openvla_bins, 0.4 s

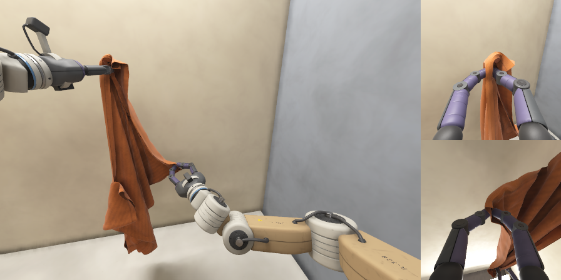R -117 96 566, -52 -34 79, -82 45 -34, 0, tips 0 -7 147, 0 8 148. L -281 -189 426, 26 -41 87, 96 9 -25, 0, tips 0 7 147, 0 -10 148. Base. Head -14 18. Camera 1636, 0 -95 -32

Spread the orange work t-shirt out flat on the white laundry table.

159 109 124 131 132 95 0 128 128 128 128 128 128 125 139 125 121 130 132 0 128 128 128 128 128 128 128 128 128 128 128
